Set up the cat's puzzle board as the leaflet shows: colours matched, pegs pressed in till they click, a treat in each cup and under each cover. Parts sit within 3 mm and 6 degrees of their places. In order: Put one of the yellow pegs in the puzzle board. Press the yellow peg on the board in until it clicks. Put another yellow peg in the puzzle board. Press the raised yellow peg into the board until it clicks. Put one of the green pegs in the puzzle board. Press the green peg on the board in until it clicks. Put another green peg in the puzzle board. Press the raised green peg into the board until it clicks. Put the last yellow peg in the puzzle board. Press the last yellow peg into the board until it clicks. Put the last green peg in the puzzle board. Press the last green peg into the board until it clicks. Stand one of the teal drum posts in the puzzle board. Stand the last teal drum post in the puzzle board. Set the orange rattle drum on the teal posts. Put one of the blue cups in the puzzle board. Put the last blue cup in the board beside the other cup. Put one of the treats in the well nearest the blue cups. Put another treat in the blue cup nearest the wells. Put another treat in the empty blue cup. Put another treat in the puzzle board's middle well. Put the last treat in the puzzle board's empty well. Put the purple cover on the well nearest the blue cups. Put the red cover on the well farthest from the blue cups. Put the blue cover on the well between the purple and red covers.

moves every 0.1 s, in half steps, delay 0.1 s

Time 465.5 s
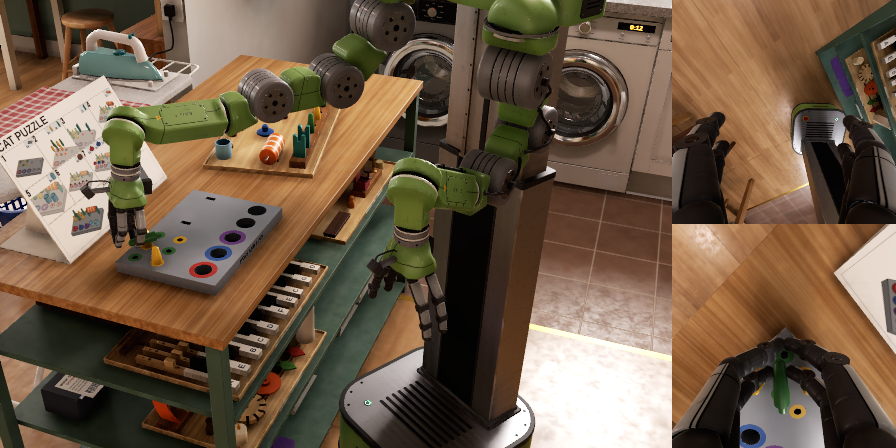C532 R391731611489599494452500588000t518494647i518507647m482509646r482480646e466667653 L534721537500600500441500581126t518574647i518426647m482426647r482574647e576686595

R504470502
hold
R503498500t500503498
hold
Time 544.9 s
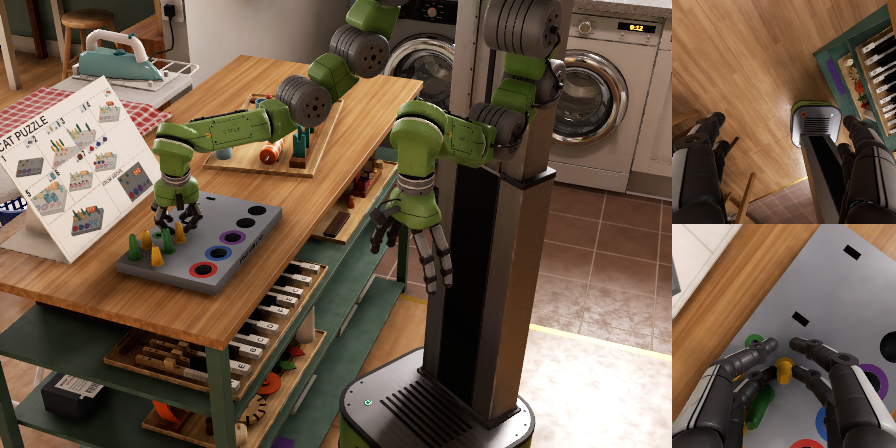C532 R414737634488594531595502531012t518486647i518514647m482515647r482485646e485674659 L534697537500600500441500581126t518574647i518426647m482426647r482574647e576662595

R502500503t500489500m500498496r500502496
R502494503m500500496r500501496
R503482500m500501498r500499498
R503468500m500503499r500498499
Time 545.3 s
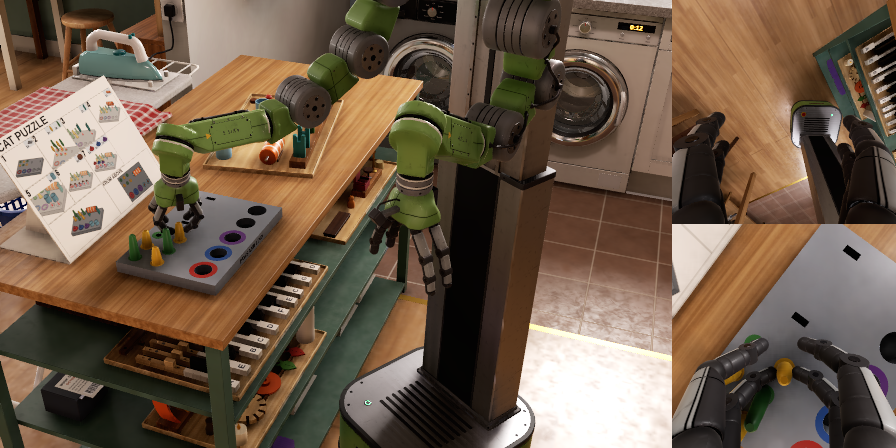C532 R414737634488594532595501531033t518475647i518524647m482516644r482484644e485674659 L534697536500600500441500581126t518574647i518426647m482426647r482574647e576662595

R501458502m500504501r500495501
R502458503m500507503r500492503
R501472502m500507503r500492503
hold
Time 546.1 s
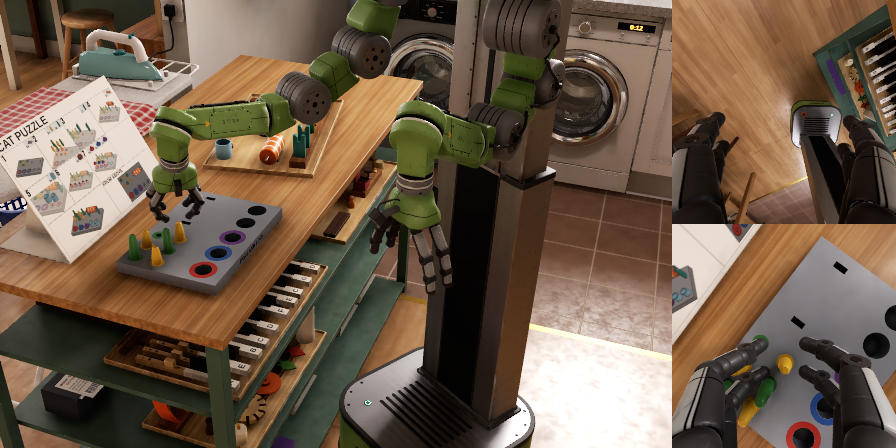C532 R414729634488594532595502531035t518474647i518525647m482525646r482475646e485672659 L534697536500600500441500581126t518574647i518426647m482426647r482574647e576662595

Rr500505500
Rt500506500i500494500m500494500r500506500
Rt500506500i500494500m500494500r500506500
Rt500506500i500494500m500494500r500506500
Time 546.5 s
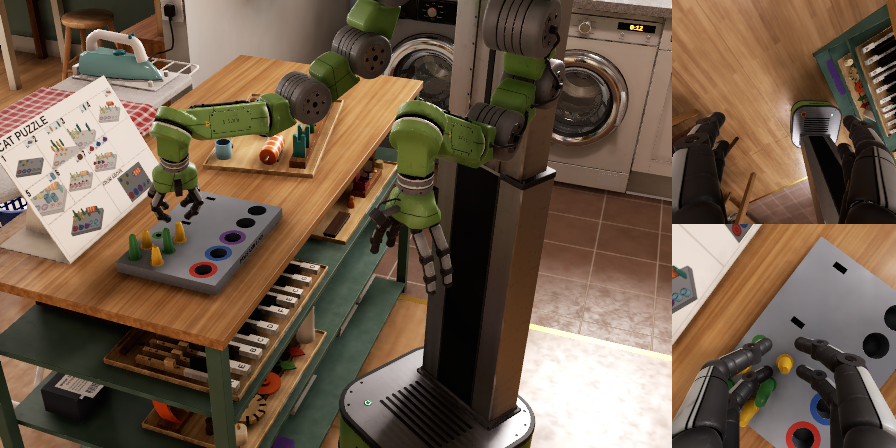C532 R414729634488594532595502531021t518482647i518518647m482520647r482480647e485672659 L534696537500600500441500581126t518574647i518426647m482426647r482574647e576662595

Rt500506500i500494500m500494500r500506500
Rt500506500i500494500m500494500r500506500
Rt500506500i500494500m500494500r500506500
Rt500506500i500494500m500494500r500506500
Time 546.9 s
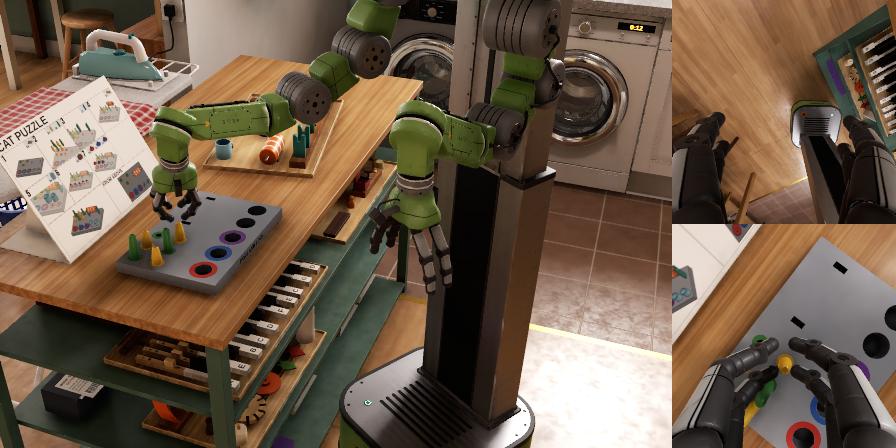C532 R414729634488594532595502531008t518488647i518512647m482514647r482486647e485672659 L534697536500600500441500581126t518574647i518426647m482426647r482574647e576662595

Rt500506500i500494500m500494500r500506500
Ri500495499m500494499r500506499
Rt500505498i500493497m500493497r500506497
Rt500508496i500488494m500489495r500510495
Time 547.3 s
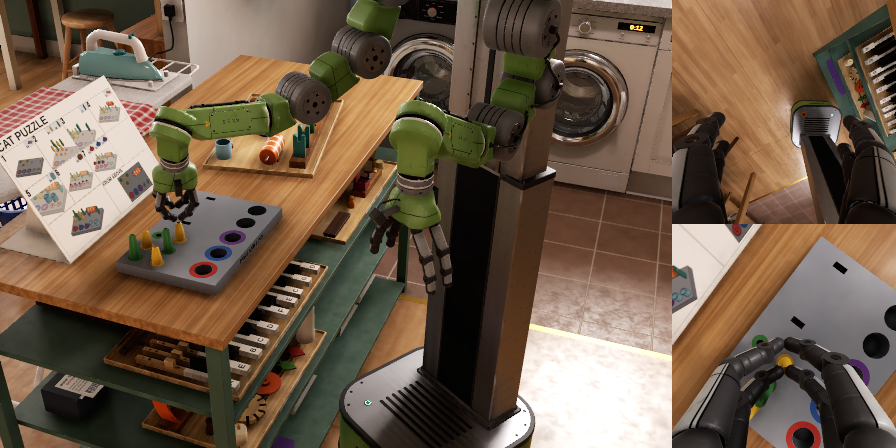C532 R414729634488594532595502531000t518494647i518507648m482508647r482493647e485672659 L534696537500600500441500581126t518574647i518426647m482426647r482574647e576662595

Rt500505498i500492497m500494498r500506498
R501496502t500505498
Rt500504498m500495498
R503498500i500493497r500505498
R504502502
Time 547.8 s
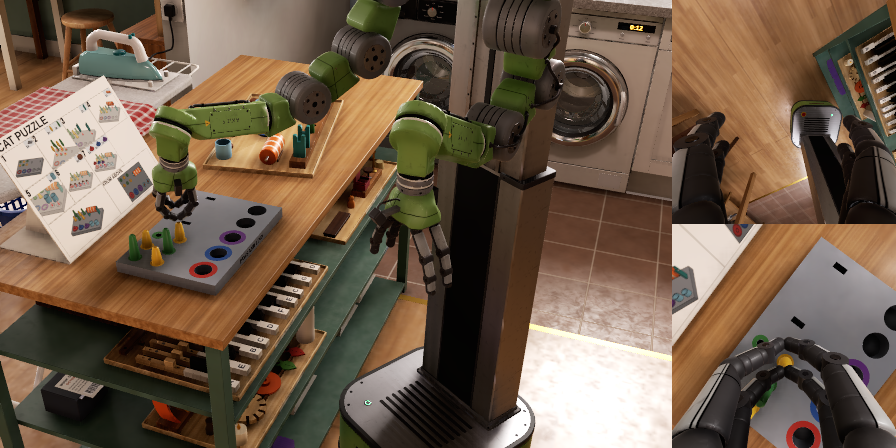C532 R414728634488594532595502531000t518495647i518507647m482506647r482494647e485672659 L534696537500600500441500581126t518574647i518426647m482426647r482574647e576662595

R504504502t500504498m500495498
R501506502i500494497
R500508500
R498512501t500504498r500504498
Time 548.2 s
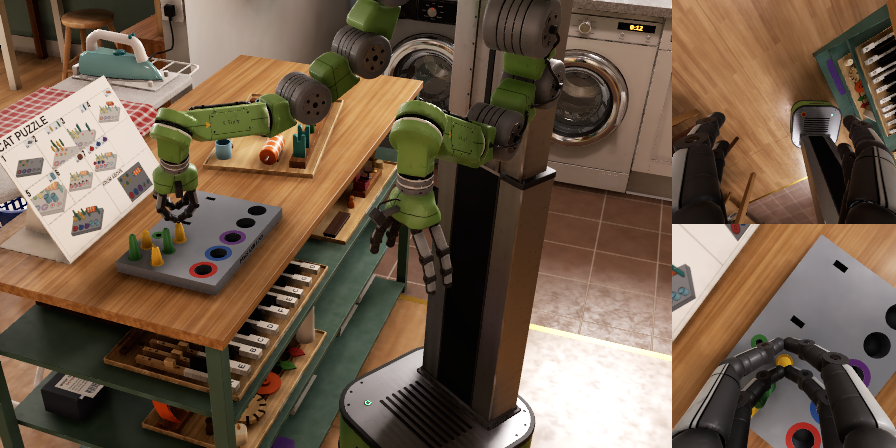C532 R414729634488594532595502531000t518494647i518506647m482506647r482494647e485672659 L534696537500600500441500581126t518574647i518426647m482426647r482574647e576662595

R501528502t500503498
R504542505m500496498
R505540506i500495498
R504538509
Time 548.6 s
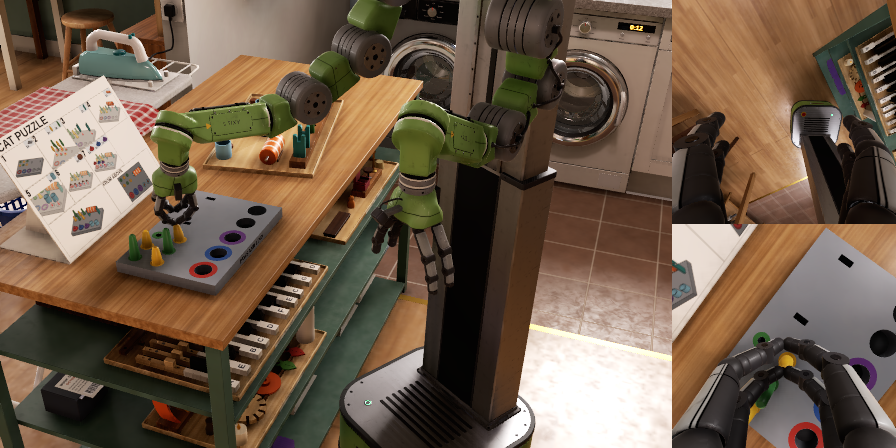C532 R414731633486594530595504531000t518494647i518506647m482506645r482491646e485672658 L535696537500600500441500581126t518574647i518426647m482426647r482574647e576662595

R503538510m500496500r500507498
hold
R502526509t500503498i500496498
R502510509t500496499i500503499m500501501r500501499
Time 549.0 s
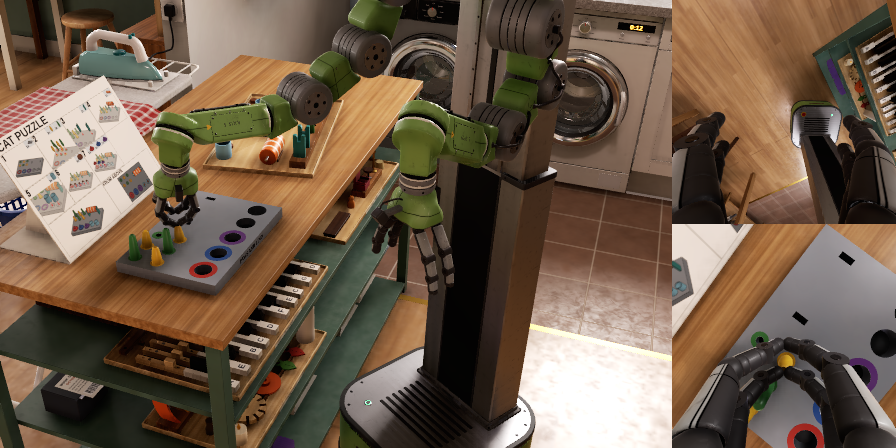C532 R414732633487594530595503532000t518494646i518506647m482507645r482491646e485673659 L535696537500600500441500581126t518574647i518426647m482426647r482574647e576662595

R502488509t500484500i500515500m500512502r500489500
R500466507t500477500i500523500m500520501r500481500
R499450508i500521501m500520501r500481501
R497458535500506503500t500490500i500513500m500513500
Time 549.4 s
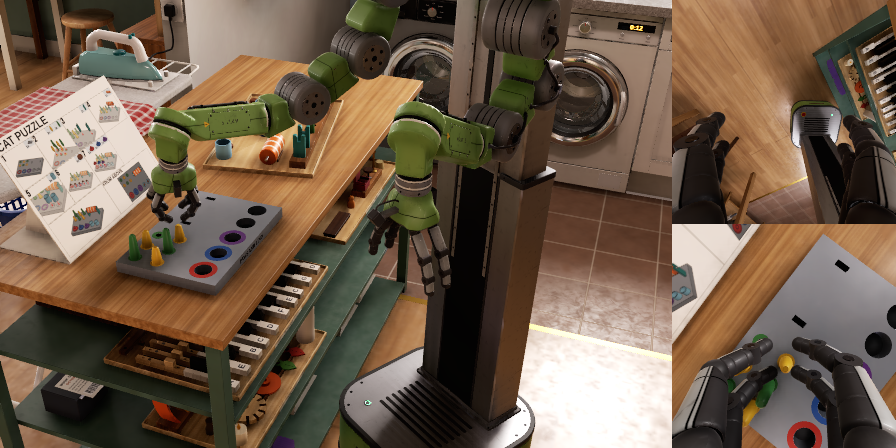C532 R414728634488594531595502531029t518476646i518521647m482519646r482480646e485672659 L534697536500600500441500581126t518574647i518426647m482426647r482574647e576662595

R494476568498514504500i500505500
R487488592496518505500i500501500m500502500
R484496605498520507500t500501500
R483500610499522506500i500499500
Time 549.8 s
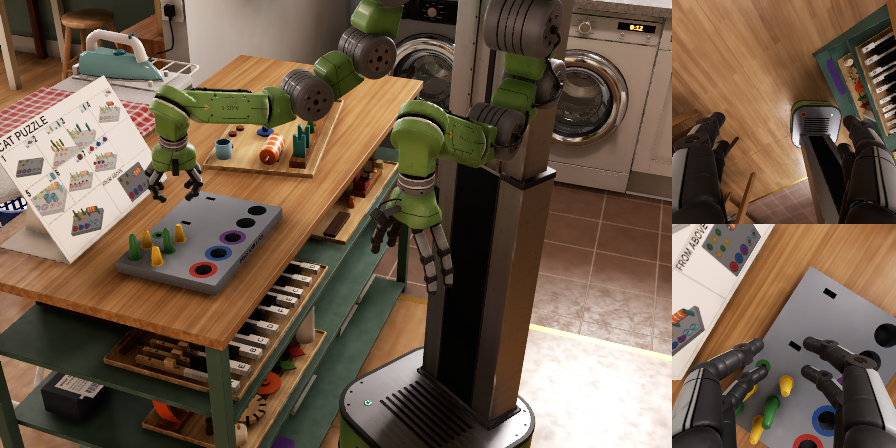C532 R412723648488594530597506522043t518470646i518529647m482528646r482472647e486673665 L535696537500600500441500581126t518574647i518426647m482426647r482574647e576662595

R489500611499524506500
R498498610498524504500i500499500
R505498609499522506500
R509498611501522504500
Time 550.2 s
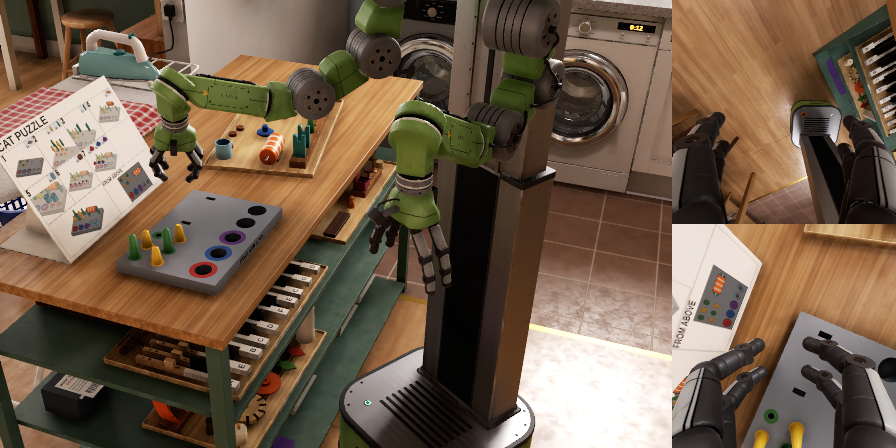C532 R410723672489595530599509505041t518471646i518529647m482528646r482472647e489676675 L534696537500600500441500581126t518574647i518426647m482426647r482574647e576662595

R513498610501524504500
R519498608501524502500
R524500605501524502500
R529500604501524502500
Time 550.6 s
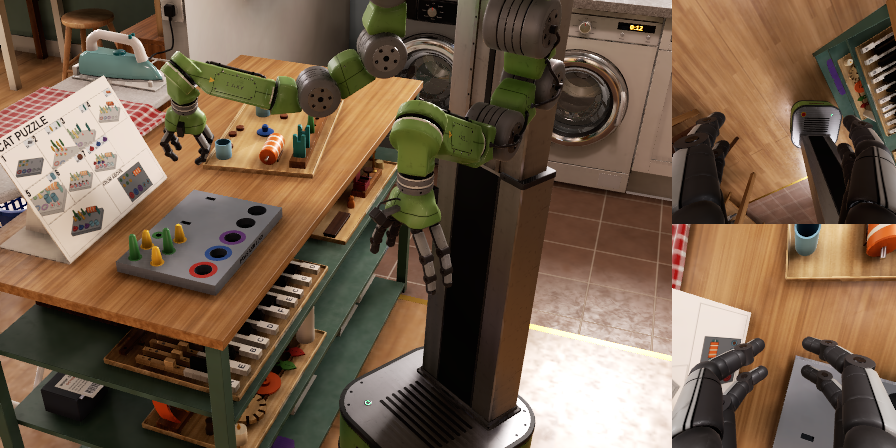C532 R413723695492594532599512488041t518471646i518528647m482528646r482472647e493679684 L534696537500600500441500581126t518574647i518426647m482426647r482574647e576662595

R536500603501524502500
R543498603501524502500
R548498599503524500500
R554500597502526499500
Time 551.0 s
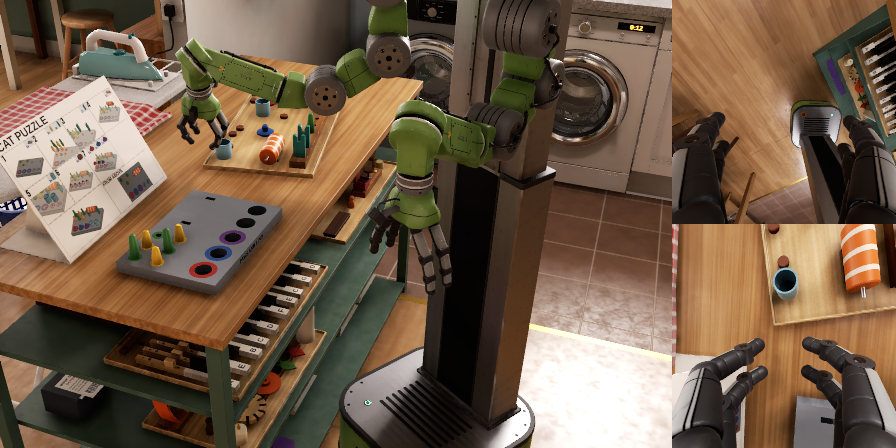C532 R421723716497594533595513471041t518471646i518528647m482528646r482472647e498681691 L534696537500600500441500581126t518574647i518426647m482426647r482574647e576662595

R557500592502526499500
R562500588502526499500
R567500585502524499500
R574500582500524497500
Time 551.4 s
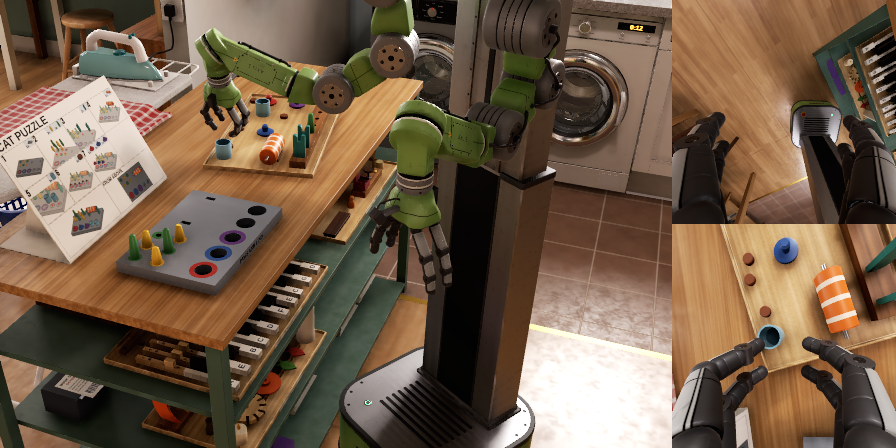C532 R433723736503594533588513454041t518471646i518528647m482528646r482472647e503682696 L534696537500600500441500581126t518574647i518426647m482426647r482574647e576662595

R579500578500526497500
R581500574502528496500
R583502570501528494500
R588502566498528494500
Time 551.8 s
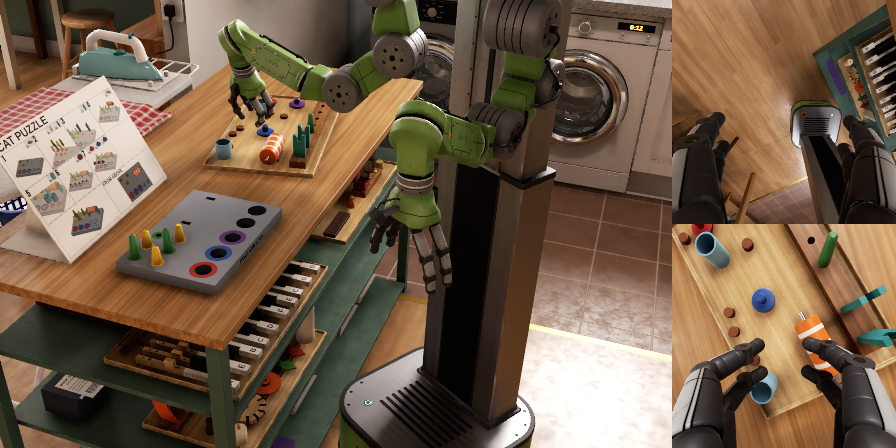C532 R450723752511594531578511438041t518471646i518528647m482528646r482472647e510683699 L534696537500600500441500581126t518574647i518426647m482426647r482574647e576662595

R590502562498526494500
R593500560498528494500
R595500556497528492500
R587502549497526492500
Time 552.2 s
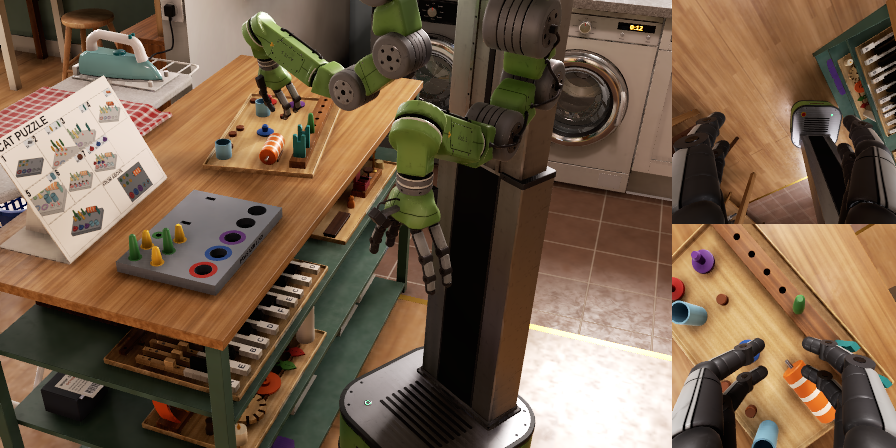C532 R469724765520595526564507424041t518471646i518528647m482528646r482472647e514683701 L534696537500600500441500581126t518574647i518426647m482426647r482574647e576662595

R576504540495524494500
R563504533495520494500
R548502527495516494500
R532504516498510494500
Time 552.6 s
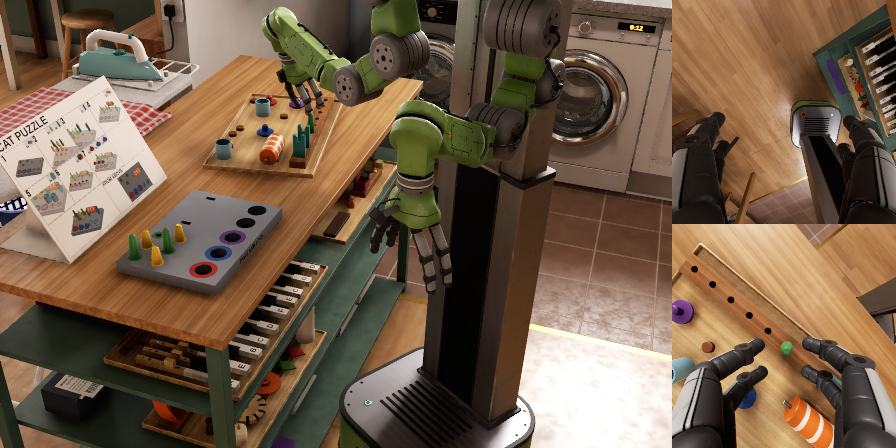C532 R485725773528594518551501414041t518471646i518528647m482528646r482472647e516682704 L534696537500600500441500581126t518574647i518426647m482426647r482574647e576662595

R520504510500506497500
R511504504
hold
hold
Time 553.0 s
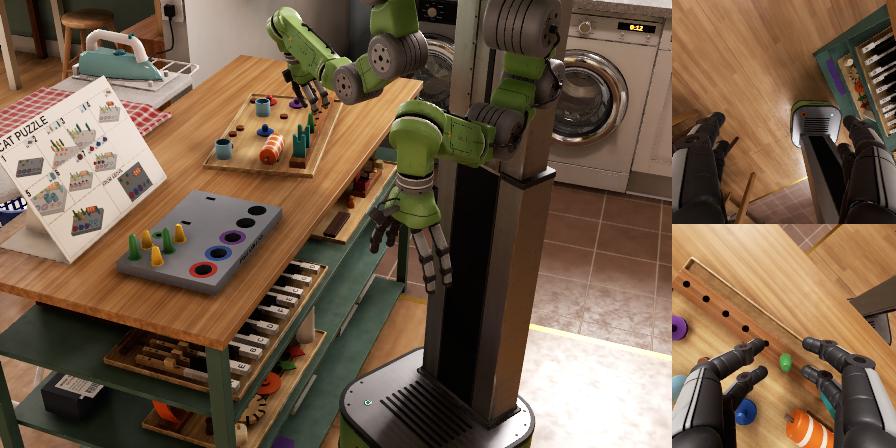C532 R488726774530594516548500412041t518471646i518528647m482528646r482472647e517681705 L534696537500600500441500581126t518574647i518426647m482426647r482574647e576662595

hold
hold
hold
R502500499
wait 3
R506510498t500504500i500495500m500495500r500505500
R509524498
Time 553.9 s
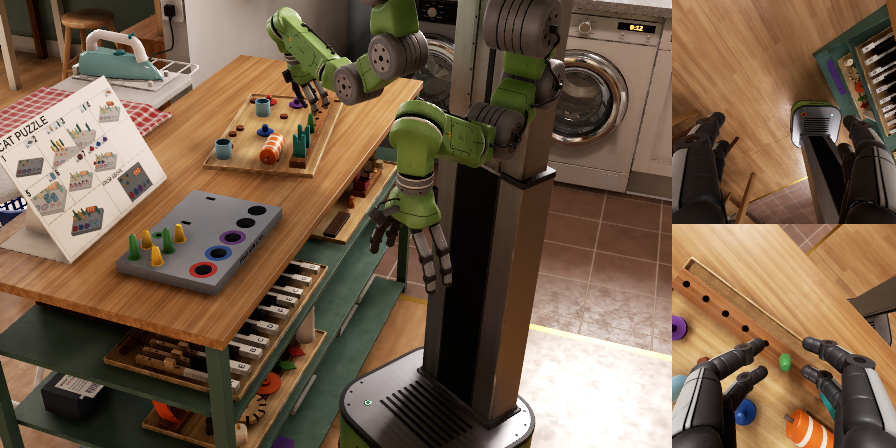C532 R488726774530594517548500412041t518471646i518528647m482528646r482472647e517681705 L534696537500600500441500581126t518574647i518426647m482426647r482574647e576662595

R506538498t500504500i500495500r500505500
R503544500t500504500i500495500m500495500r500505500
R502540499t500504500i500495500m500495500r500505500
R500528500t500504500i500495500r500505500
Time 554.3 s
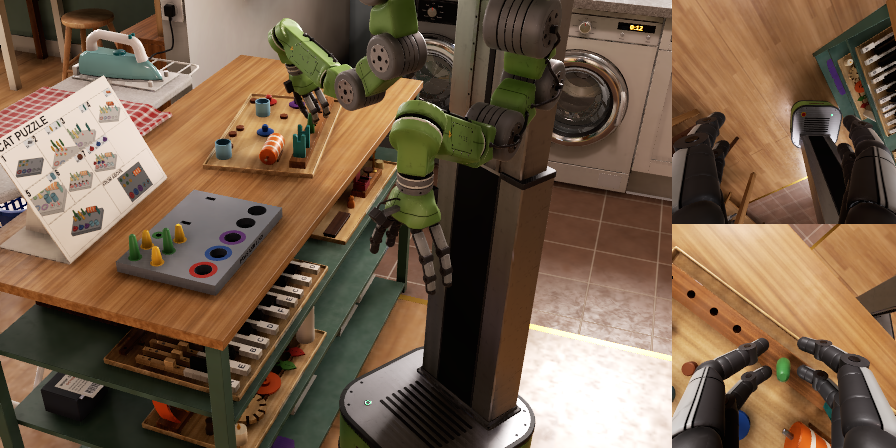C532 R489734774530594516548500412029t518477646i518522647m482522646r482478647e517684704 L534696537500600500441500581126t518574647i518426647m482426647r482574647e576662595

Rt500504500i500495500m500495500r500505500
R503504500t500504500i500495500m500495500r500505500
Rt500504500i500495500r500505500
Rt500504500i500495500m500495500r500506500
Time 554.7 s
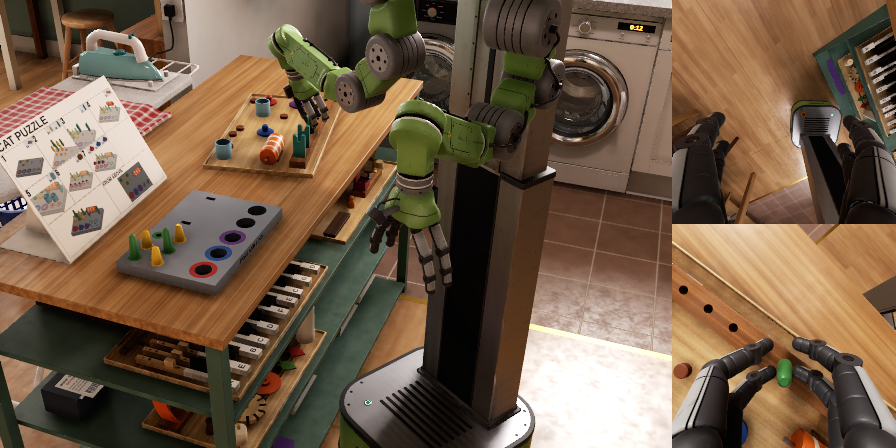C532 R489737774530594516548500412018t518482646i518517647m482517647r482483647e518686704 L534696537500600500441500581126t518574647i518426647m482426647r482574647e576662595

Rt500504501i500495500m500501500r500501500
Rt500504500i500495500r500500499
Rt500504500i500494500m500500499
Rt500505500i500494500
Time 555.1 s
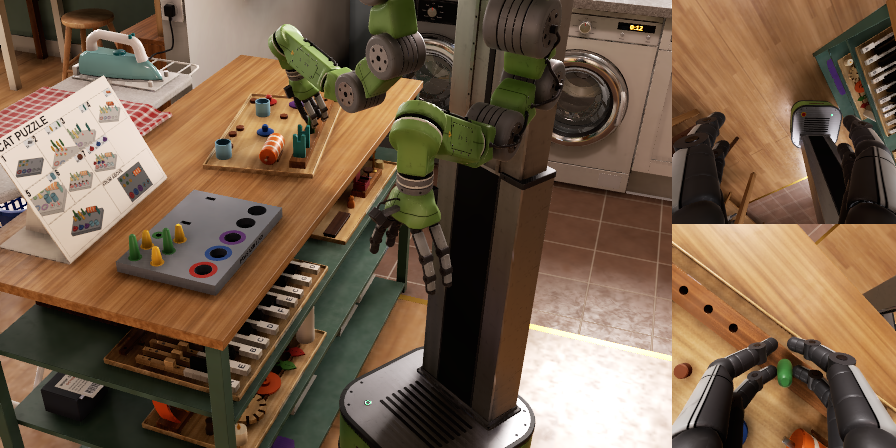C532 R489737774530594517548500412008t518487647i518511647m482518647r482484647e518686704 L534696537500600500441500581126t518574647i518426647m482426647r482574647e576662595

Rt500505500i500494500
R502498499t500505500m500500501
R502494499t500505500m500501500
R503490500t500503498i500494497m500495498r500506498
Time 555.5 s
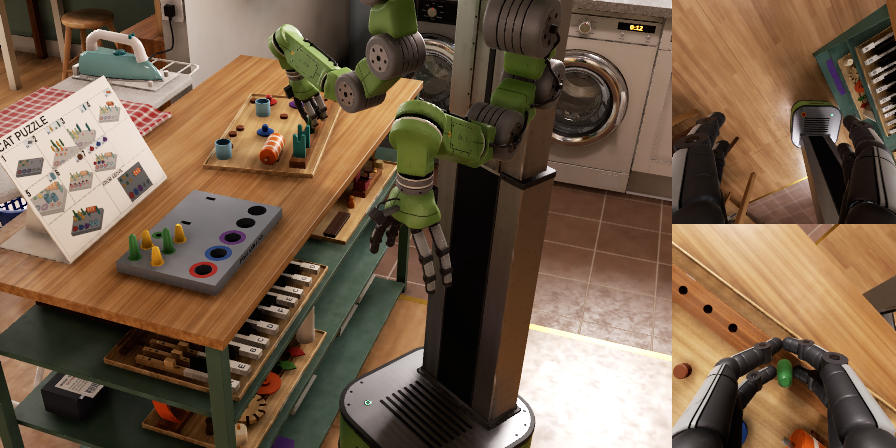C532 R489736774530594517548500412000t518492647i518506647m482518647r482483647e518686704 L534696537500600500441500581126t518574647i518426647m482426647r482574647e576662595

R503482500t500512493i500480488m500480491r500520491
R503476500t500507496i500487493m500488496r500512496
R500472500t500502499i500495498m500496499r500504499
R501472502t500501499i500496498r500503499
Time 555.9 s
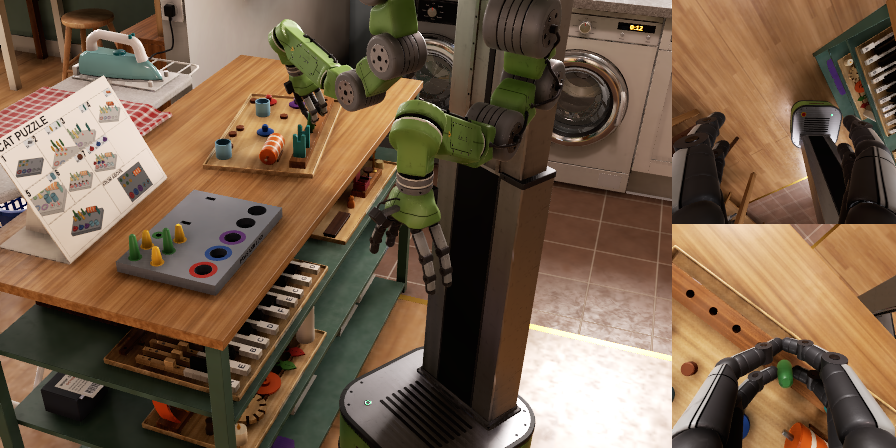C532 R489733774530594517548500412000t518493646i518504646m482516646r482486646e518685704 L534696537500600500441500581126t518574647i518426647m482426647r482574647e576662595

R502480499i500496498
Rt500502499i500496498
hold
R501500502t500502499
hold
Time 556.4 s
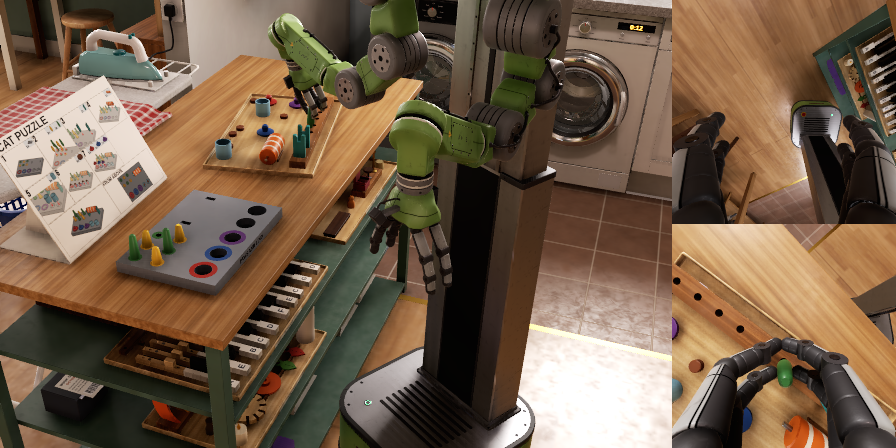C532 R489730774530594517548500412000t518492646i518504646m482516646r482485646e517683704 L534696537500600500441500581126t518574647i518426647m482426647r482574647e576662595

hold
R490492497500494500500
R476482495500486500500t500500499i500500499m500496499r500504499
R461478492500478500500t500496500i500506500m500497500r500502500
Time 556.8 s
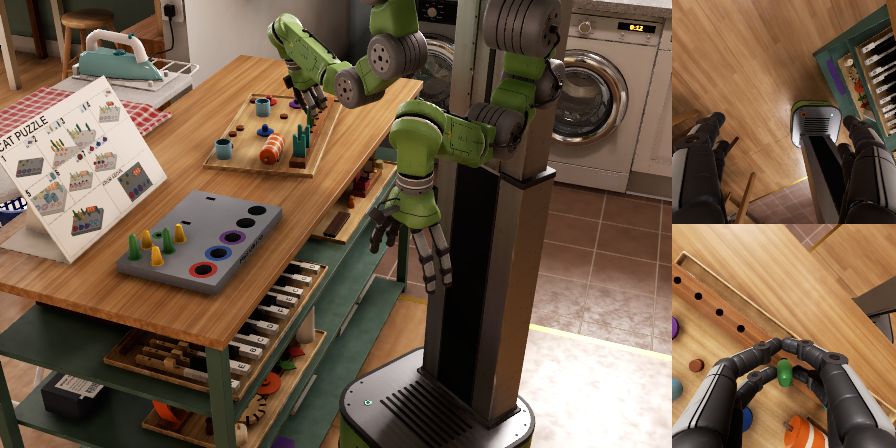C532 R488729774530594517549500413000t518491646i518504646m482516646r482485646e517683704 L534696537500600500441500581126t518574647i518426647m482426647r482574647e576662595

R449480489500470500500t500494501i500510501
R440482483498466501500m500497500r500502500
R433482478498462501500
R431482475500462500500m500497500r500503500
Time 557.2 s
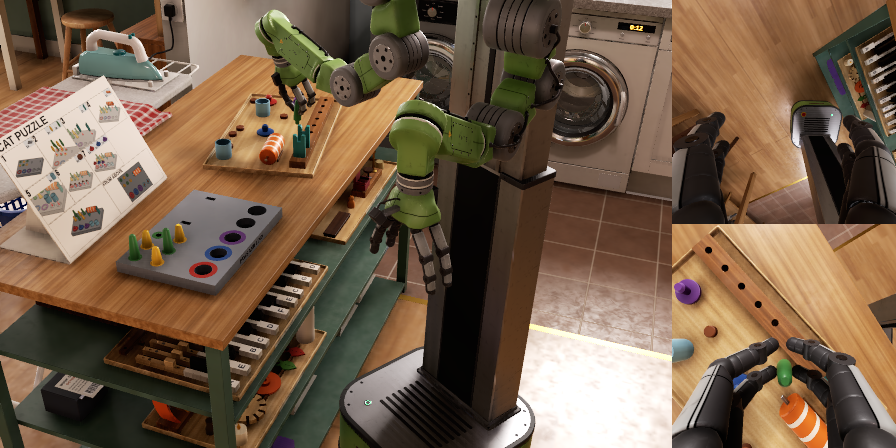C532 R477725771526594522566500425010t518486646i518512647m482516647r482484647e514682704 L534696537500600500441500581126t518574647i518426647m482426647r482574647e576662595

R428482472500462500500m500496500
R430484468500462503500m500496499r500504499
R432486464500460503500t500501500
R434488460498460501500m500495499r500505499
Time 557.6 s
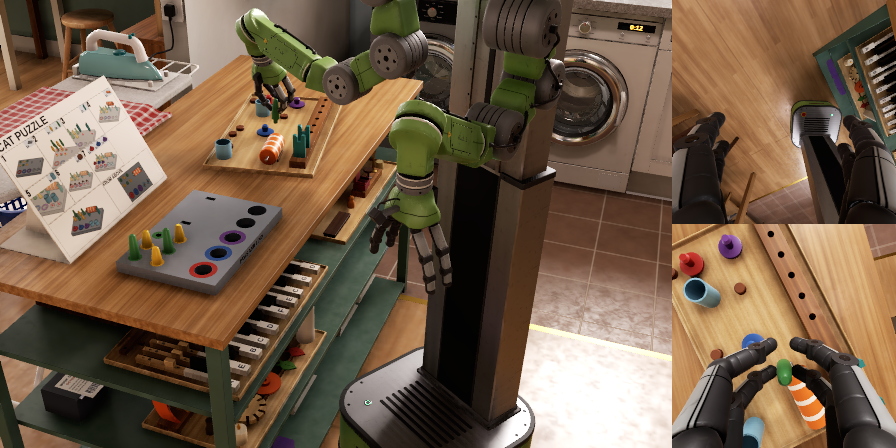C532 R462722766519594529584499446013t518485647i518514647m482516648r482484648e510680703 L534696537500600500441500581126t518574647i518426647m482426647r482574647e576662595

R435488457498462501500m500495498r500505498
R435488454500462503500r500506498
R437488450501460502500
R439490446500460500500m500495498r500506498
